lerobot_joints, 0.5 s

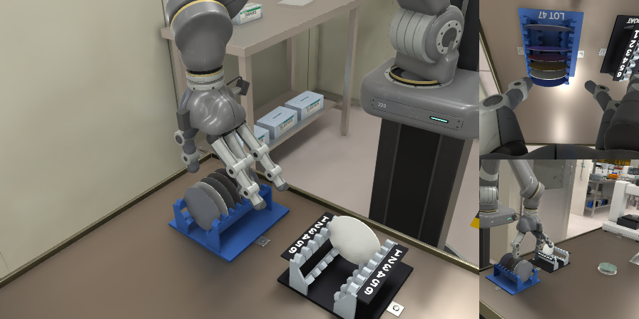R joints 24 27 8 100 -21 63 -120, 580 -162 155, -1 1 -100, 2 100 1, 102, tips 0 -64 176, 30 124 157, 0 61 179, -30 124 157. Torso joints 701. Camera 1040 309 605, -63 -56 -54, -64 77 -6
{"j1.pos": 23.6, "j2.pos": 26.7, "j3.pos": 7.8, "j4.pos": 100.2, "j5.pos": -21.2, "j6.pos": 63.2, "j7.pos": -119.8, "grip.pos": 67, "thumb_x.pos": 0.0, "thumb_y.pos": -63.6, "thumb_z.pos": 175.8, "index_x.pos": 30.3, "index_y.pos": 124.4, "index_z.pos": 157.0, "middle_x.pos": 0.0, "middle_y.pos": 61.4, "middle_z.pos": 178.5, "ring_x.pos": -30.3, "ring_y.pos": 124.4, "ring_z.pos": 157.0, "t1.pos": 700.8}

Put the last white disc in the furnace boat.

{"j1.pos": 25.4, "j2.pos": 32.0, "j3.pos": 7.2, "j4.pos": 100.6, "j5.pos": -19.9, "j6.pos": 55.8, "j7.pos": -119.3, "grip.pos": 67, "thumb_x.pos": 0.0, "thumb_y.pos": -63.8, "thumb_z.pos": 175.8, "index_x.pos": 30.3, "index_y.pos": 125.1, "index_z.pos": 156.8, "middle_x.pos": 0.0, "middle_y.pos": 61.7, "middle_z.pos": 178.5, "ring_x.pos": -30.3, "ring_y.pos": 125.1, "ring_z.pos": 156.8, "t1.pos": 700.9}
